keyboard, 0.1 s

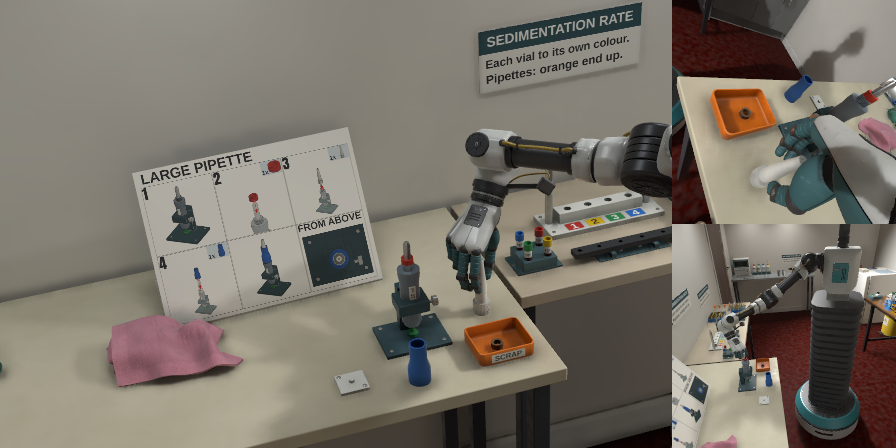R 160 1041 1574, 0 100 -1, -60 -1 -80, 30, tips 15 24 124, 23 70 125, 6 69 126, -10 40 66, -21 39 60. Base. Camera 1910, -5 50 87, 100 10 0

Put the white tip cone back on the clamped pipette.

> f4 x19 thumb 0 2 -1 index 0 -2 -1 middle 0 4 -1
